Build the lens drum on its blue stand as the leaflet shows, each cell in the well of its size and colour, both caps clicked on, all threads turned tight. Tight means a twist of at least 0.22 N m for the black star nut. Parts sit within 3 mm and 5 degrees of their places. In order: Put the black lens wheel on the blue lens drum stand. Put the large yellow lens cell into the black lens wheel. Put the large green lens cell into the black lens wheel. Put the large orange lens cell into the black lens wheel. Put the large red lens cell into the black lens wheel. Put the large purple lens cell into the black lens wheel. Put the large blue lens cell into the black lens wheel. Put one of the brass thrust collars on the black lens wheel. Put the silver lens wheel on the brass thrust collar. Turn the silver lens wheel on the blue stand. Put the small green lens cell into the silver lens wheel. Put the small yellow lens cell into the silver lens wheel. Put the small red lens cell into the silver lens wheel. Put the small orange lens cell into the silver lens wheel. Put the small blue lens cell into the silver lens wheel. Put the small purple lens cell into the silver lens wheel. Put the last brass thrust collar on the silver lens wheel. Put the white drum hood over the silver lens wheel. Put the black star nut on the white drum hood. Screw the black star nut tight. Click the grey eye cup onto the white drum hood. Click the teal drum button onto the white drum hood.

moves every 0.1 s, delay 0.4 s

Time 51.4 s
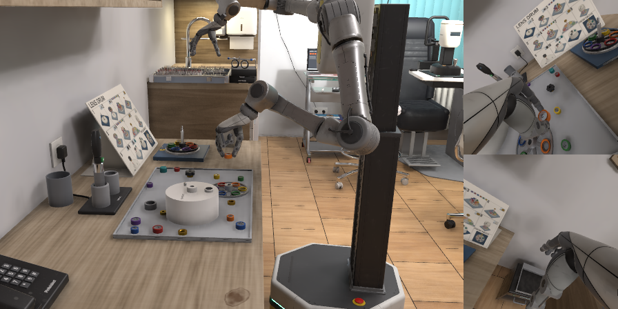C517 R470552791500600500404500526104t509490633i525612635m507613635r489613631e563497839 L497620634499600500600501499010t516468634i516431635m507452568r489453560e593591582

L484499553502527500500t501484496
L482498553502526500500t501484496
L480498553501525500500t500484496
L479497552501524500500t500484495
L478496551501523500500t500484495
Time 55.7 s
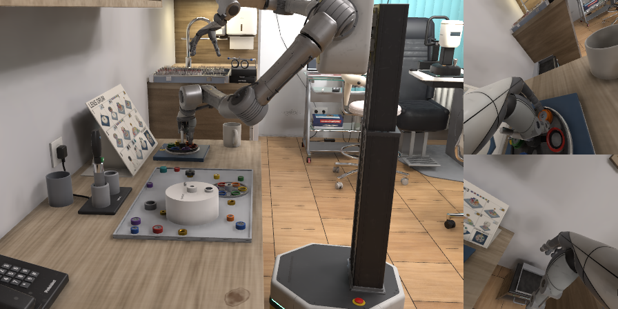C517 R470552791500600500404500526104t509490633i525612635m507613635r489613631e563497839 L456634720502600498533498406010t515468634i516431635m507452568r489453560e514578626

Lt499503500i500496500
hold
Li500498500m500501503r500501503
L501493499t500502500m500501506r500502506
L502482498t500501500m500500506r500502506
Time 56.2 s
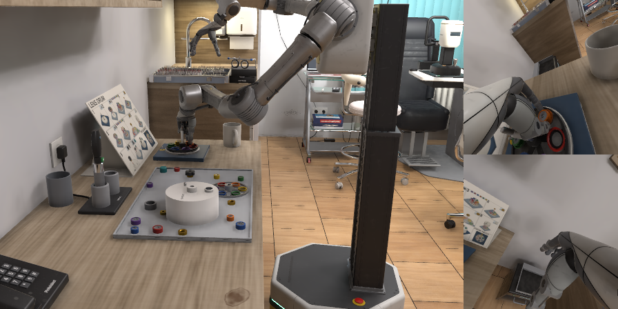C517 R470552791500600500404500526104t509490633i525612635m507613635r489613631e563497839 L456634720502600499533498406014t515470634i516428635m507452568r489453560e514578626

L504472493t500502500i500499500m499500506r500501505
L508467484m499500502r500501504
L511469471499499500500i500499500m500500502r500501503
L513476458499497500500t500501500m500500502r500501502
L511484449500495500500r500500502
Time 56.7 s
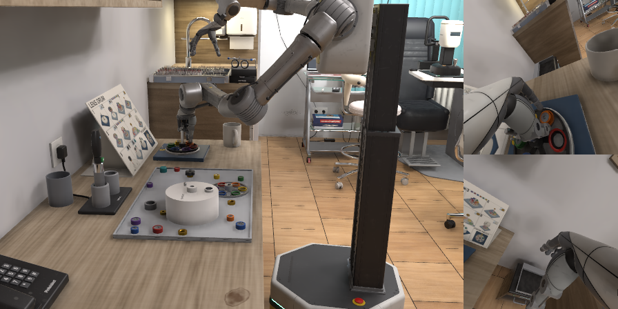C517 R470552791500600500404500526104t509490633i525612635m507613635r489613631e563497839 L456631720502600499533498406018t515473634i516425635m507453573r489455566e514578625

L508492443500495500500m500500502
L503496442499494501500m500500502
L499500442499493501500m500500502
L497501442499493500500m500500502
L495501442499492500500
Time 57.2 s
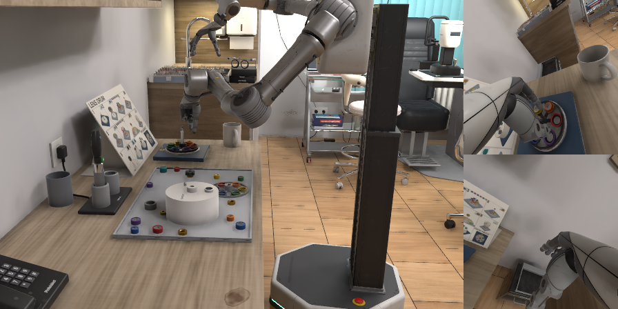C517 R470552791500600500404500526104t509490633i525612635m507613635r489613631e563497839 L461618707501600498536498407020t514475634i516423635m507453577r489457570e517576608

L493501442499492501500
L491501443499492502500
L490500443499491502500
L489499444499490501500
L489499444499490501500
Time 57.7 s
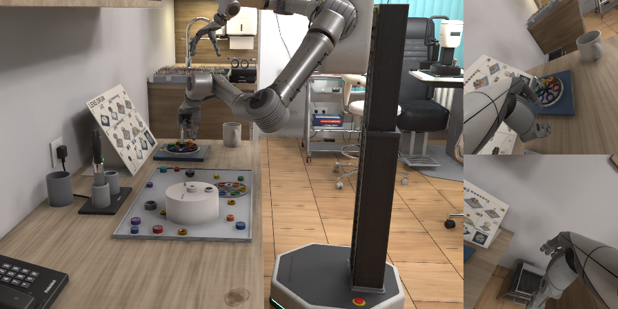C517 R470552791500600500404500526104t509490633i525612635m507613635r489613631e563497839 L462617675499600497548498412020t514475634i516423635m507453580r489456571e528574586

L488499444499491502500
L488499444499491502500
L488499445499490502500
L488500444498490502500
L488499444498490502500
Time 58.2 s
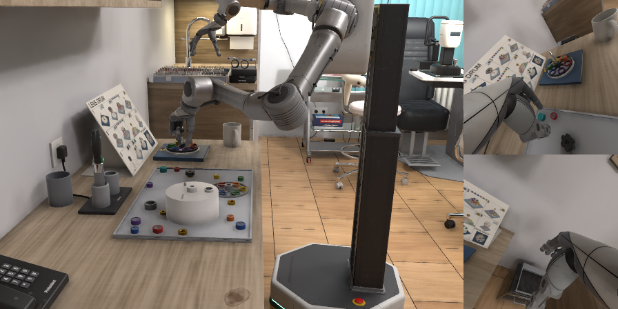C517 R470552791500600500404500526104t509490633i525612635m507613635r489613631e563497839 L457617646497600496562498422020t514475634i516423635m507453580r489456571e539567569

L488499445498490502500
L488499445498491502500e510491489
L489500445498491501500
L489501445499491501500
L490501444498491502500
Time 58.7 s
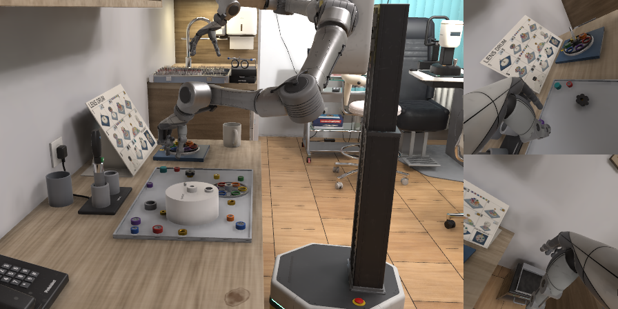C517 R470552791500600500404500526104t509490633i525612635m507613635r489613631e563497839 L452617617495600493574499433020t514475634i516423635m507453580r489456571e548559559

L491501444498491502500
L493501444498492501500
L494502444498492501500
L496503444498493502500
L499504444498493501500
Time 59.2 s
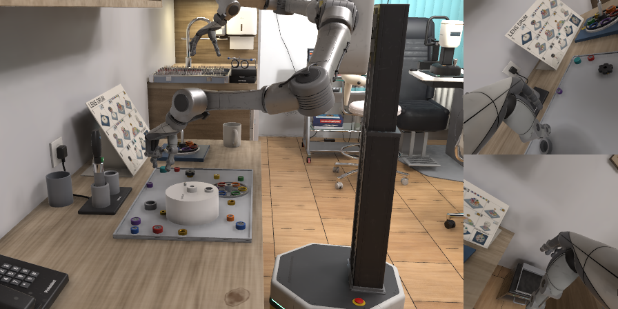C517 R469552790500600500404500526104t509490633i525612635m507613635r489613631e563497839 L447618588494599490584500446020t514475634i516423635m507453580r489456571e553553553

L502506444499494501500
L506509445499494501500
L510516450498496501500
L513521458
L512524470499499500500
